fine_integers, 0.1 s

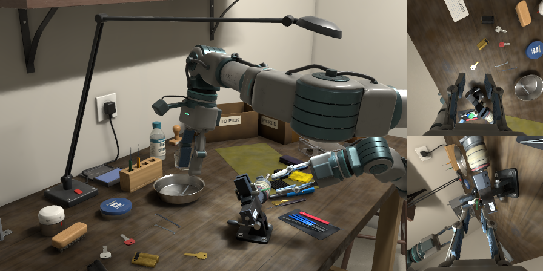R 424 142 1010, 90 10 -41, -43 28 -86, 24. L 592 295 1094, 13 17 -98, 78 -62 0, 40. Base. Camera 226 1112 1471, 36 -87 -33, -93 -37 -1
42413,14191,101031,-12952,16192,-7153,2400,59177,29466,109370,-27286,-13215,-2962,4045,0,0,0

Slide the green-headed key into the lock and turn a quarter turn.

40210,14052,102945,-12957,16199,-7171,2400,59178,29464,109355,-27278,-13212,-2986,4046,-5,-12,-2
